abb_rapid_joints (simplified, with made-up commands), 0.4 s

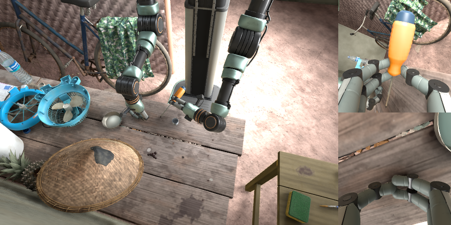R joints 7 -6 80 -7 -87 109, 455 -193 702, -1 0 -100, -31 -95 0, 0, tips 0 -7 129, 12 4 130, -12 4 130. L joints 22 -8 36 56 -97 -103, 363 -45 753, -45 -85 -28, -23 42 -88, 11, tips 0 15 144, 12 -14 146, -12 -11 146. Torso joints 746. Camera 856 131 1497, -49 -21 -85, -28 96 -7
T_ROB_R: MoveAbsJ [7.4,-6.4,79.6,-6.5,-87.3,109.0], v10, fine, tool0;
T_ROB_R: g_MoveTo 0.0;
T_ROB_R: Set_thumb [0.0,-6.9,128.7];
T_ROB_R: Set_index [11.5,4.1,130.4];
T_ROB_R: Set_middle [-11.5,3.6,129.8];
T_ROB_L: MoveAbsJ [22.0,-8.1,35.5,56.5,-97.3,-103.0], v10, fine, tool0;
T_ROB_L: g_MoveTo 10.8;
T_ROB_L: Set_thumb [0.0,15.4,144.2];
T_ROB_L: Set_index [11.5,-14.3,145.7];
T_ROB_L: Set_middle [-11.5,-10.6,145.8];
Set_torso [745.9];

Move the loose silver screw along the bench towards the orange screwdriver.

T_ROB_R: MoveAbsJ [7.4,-6.4,79.2,-6.5,-86.8,109.0], v10, fine, tool0;
T_ROB_R: Set_thumb [0.0,-6.5,128.5];
T_ROB_R: Set_index [11.5,3.6,130.3];
T_ROB_R: Set_middle [-11.5,3.4,129.7];
T_ROB_L: MoveAbsJ [22.0,-8.1,35.6,56.5,-97.4,-102.9], v10, fine, tool0;
T_ROB_L: g_MoveTo 0.0;
T_ROB_L: Set_thumb [0.0,-8.3,132.2];
T_ROB_L: Set_index [11.5,8.0,135.5];
T_ROB_L: Set_middle [-11.5,-1.2,142.4];
